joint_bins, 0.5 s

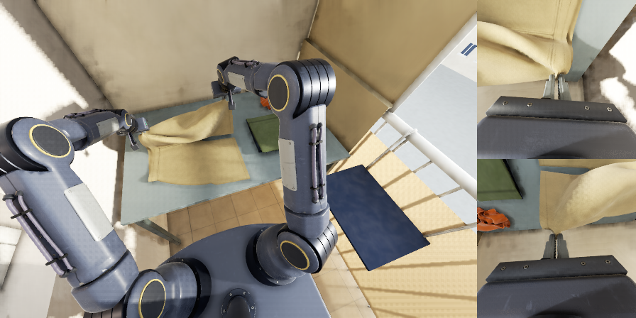R joints -22 42 -20 73 -17 34 15, 691 -164 1065, 59 0 -81, 0 100 0, 4. L joints -6 47 -11 76 -22 22 12, 700 229 964, 58 -1 -81, 0 100 -1, 6. Torso joints 539. Base. Camera 42 -22 1541, 54 -17 -83, -31 -95 0

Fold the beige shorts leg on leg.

104 95 105 195 110 92 148 0 116 111 108 172 121 94 139 15 128 128 128 128
